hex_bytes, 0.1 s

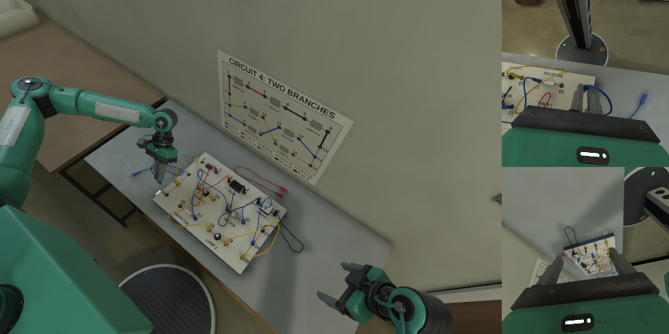R 250 644 76, -31 89 34, -74 0 -68, 90. L -284 766 429, -18 79 -58, -81 22 55, 9. Base. Camera 898, 5 84 53, 100 -6 0

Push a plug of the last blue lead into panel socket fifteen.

8008008008008008002D97D47EB8567F07D86B5FFE800800800
